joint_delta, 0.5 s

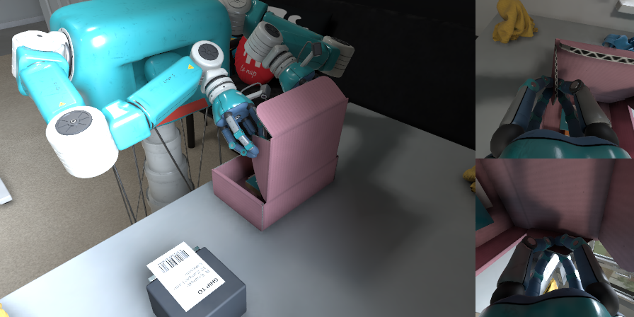R joints 80 25 -64 116 25 -112 142, 500 -42 178, 84 -8 -54, 27 -80 54, 3, tips 0 -9 122, 9 0 123, 0 7 122, -8 0 123. L joints 64 41 -48 131 -158 112 38, 498 162 182, 84 9 -54, 49 -58 65, 4, tips 0 7 123, 9 0 123, 0 -11 122, -6 0 123. Torso joints 361. Camera 926 -427 575, -63 50 -59, 64 77 -2

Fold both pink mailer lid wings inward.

R482552521542526578452505t500497500i503500500m500503500r497500500 L497571509521573399482505t500503500i503500500m500497500r497500500 T499
